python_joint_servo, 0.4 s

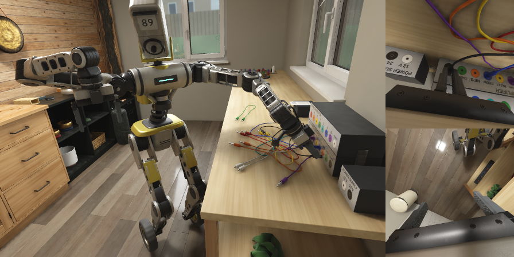R joints -6 108 26 121 -64 97 -142, 314 -344 260, 0 0 -100, 0 100 0, 110. L joints 83 27 -98 55 49 -70 86, 675 318 72, 47 46 -75, -71 71 0, 12. Torso joints 353. Base. Camera 1064 -433 507, -80 47 -38, 53 85 -6
right.servo_j([-0.100, 1.879, 0.458, 2.111, -1.124, 1.698, -2.484])
right.gripper.move(0.110)
left.servo_j([1.453, 0.471, -1.714, 0.967, 0.858, -1.216, 1.508])
left.gripper.move(0.012)
torso.move(0.353)
base.move(0.000, 0.000, 0.000)

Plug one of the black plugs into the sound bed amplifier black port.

right.servo_j([-0.099, 1.878, 0.457, 2.112, -1.124, 1.699, -2.484])
left.servo_j([1.391, 0.415, -1.717, 0.823, 0.823, -1.125, 1.490])
left.gripper.move(0.000)
